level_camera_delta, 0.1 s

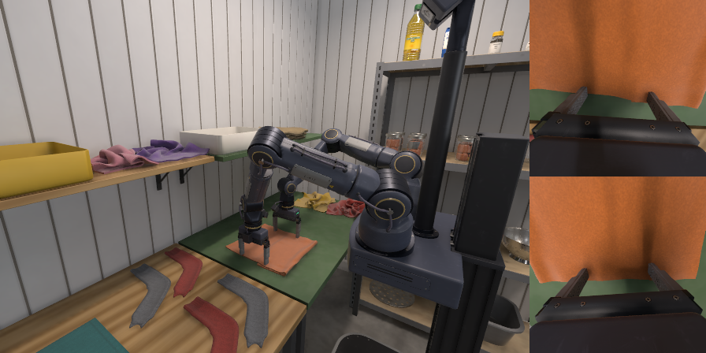R 104 564 1074, 2 100 -1, -81 2 58, 110. L -40 565 873, 2 100 -1, 81 -2 -59, 110. Base. Camera 585, 0 27 96, 100 -1 0

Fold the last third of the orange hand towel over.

R500505500 L500504500 B500500500
